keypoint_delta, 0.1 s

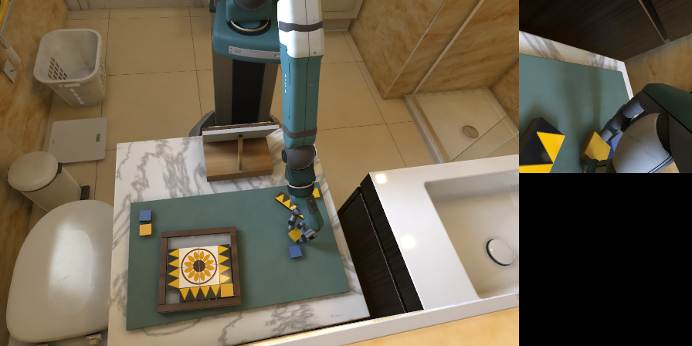R 176 794 269, -26 94 -24, 63 -2 -77, 14, tips 15 26 124, 15 66 125, 6 45 62. Base. Camera 822, 8 87 49, 100 -9 0

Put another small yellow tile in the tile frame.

R494495490522507510500508529t501508499i501493499m500500500 B500500500
